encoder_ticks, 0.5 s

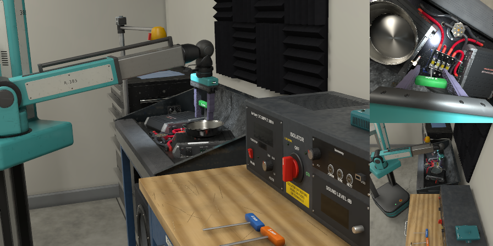R joints -51 97 227 6 -98 -9, 492 592 909, -8 5 -100, -87 48 10, 75. Torso joints 559. Camera 1457 -1221 1340, -49 84 -22, 87 49 -5
1465,3157,227,2111,935,1947,75,559

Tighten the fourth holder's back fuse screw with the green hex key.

1463,3156,228,2110,936,2126,65,559
